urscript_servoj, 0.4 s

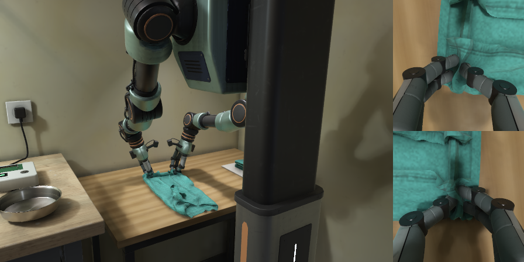R joints 22 -9 58 9 -71 8, 559 -81 21, 15 31 -94, 98 -15 11, 1, tips 0 -9 146, 12 7 148, -12 11 146. L joints 37 -12 34 12 -66 -7, 579 33 22, 5 -35 -93, -98 15 -11, 1, tips 0 9 146, 12 -7 148, -12 -12 146. Torso joints 813. Base. Camera -578 527 520, 82 -52 -24, -53 -85 1
servoj([0.3868, -0.1657, 1.0194, 0.1617, -1.2419, 0.1398]) # right
rq_move(253) # right
set_thumb([0.000, -0.009, 0.146]) # right
set_index([0.012, 0.007, 0.148]) # right
set_middle([-0.012, 0.011, 0.146]) # right
servoj([0.6439, -0.2055, 0.5889, 0.2055, -1.1567, -0.1286]) # left
rq_move(253) # left
set_thumb([0.000, 0.009, 0.146]) # left
set_index([0.012, -0.007, 0.148]) # left
set_middle([-0.012, -0.012, 0.146]) # left
set_torso([0.813])
set_base([0.000, 0.000, 0.0000])

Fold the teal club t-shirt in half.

servoj([0.3770, -0.1610, 1.0417, 0.1791, -1.2617, 0.1289]) # right
rq_move(255) # right
set_thumb([0.000, 0.021, 0.127]) # right
set_index([0.012, -0.018, 0.133]) # right
set_middle([-0.012, -0.011, 0.136]) # right
servoj([0.6112, -0.2031, 0.6554, 0.2098, -1.1953, -0.1285]) # left
rq_move(255) # left
set_thumb([0.000, -0.022, 0.127]) # left
set_index([0.012, 0.018, 0.134]) # left
set_middle([-0.012, 0.011, 0.135]) # left
